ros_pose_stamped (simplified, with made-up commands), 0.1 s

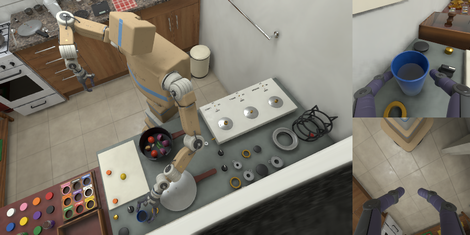R 338 -312 1015, 0 0 -100, 78 62 0, 25, tips 0 -21 146, 0 20 147. L 584 527 850, 84 15 -53, 17 -98 0, 71, tips 0 44 146, 0 -43 147. Base. Camera 369 702 1970, -26 -39 -88, -73 68 -8
right_pose: {position: {x: 0.3377, y: -0.3118, z: 1.0152}, orientation: {x: 0.435, y: 0.901, z: 0.000, w: 0.001}}
right_gripper: {position: 0.0250}
right_thumb: {thumb_x: 0.0000, thumb_y: -0.0211, thumb_z: 0.1464}
right_index: {index_x: 0.0000, index_y: 0.0205, index_z: 0.1467}
left_pose: {position: {x: 0.5835, y: 0.5267, z: 0.8495}, orientation: {x: -0.870, y: -0.076, z: -0.485, w: 0.043}}
left_gripper: {position: 0.0708}
left_thumb: {thumb_x: 0.0000, thumb_y: 0.0443, thumb_z: 0.1462}
left_index: {index_x: 0.0000, index_y: -0.0431, index_z: 0.1469}
base: {forward: 0.0000, left: 0.0000, turn_left: 0.000}

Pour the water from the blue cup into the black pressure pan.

right_pose: {position: {x: 0.3376, y: -0.3115, z: 1.0153}, orientation: {x: 0.435, y: 0.901, z: 0.000, w: 0.001}}
right_gripper: {position: 0.0245}
right_thumb: {thumb_x: 0.0000, thumb_y: -0.0211, thumb_z: 0.1465}
right_index: {index_x: 0.0000, index_y: 0.0196, index_z: 0.1461}
left_gripper: {position: 0.0624}
left_thumb: {thumb_x: 0.0000, thumb_y: 0.0401, thumb_z: 0.1462}
left_index: {index_x: 0.0000, index_y: -0.0381, index_z: 0.1469}
